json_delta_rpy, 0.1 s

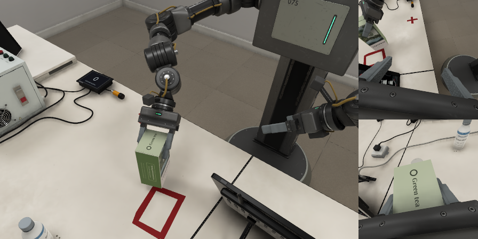R 766 -151 175, 73 29 -62, 37 -93 0, 67. L 530 105 259, -2 -74 -67, -93 26 -26, 110. Camera 1092 203 773, -56 -44 -70, -62 79 0

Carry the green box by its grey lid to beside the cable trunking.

{"right": {"position": {"x": 14.0, "y": 13.3, "z": -1.3}, "rotation": {"roll": 0.0, "pitch": 0.0, "yaw": -0.2}, "grip": 0.52}}
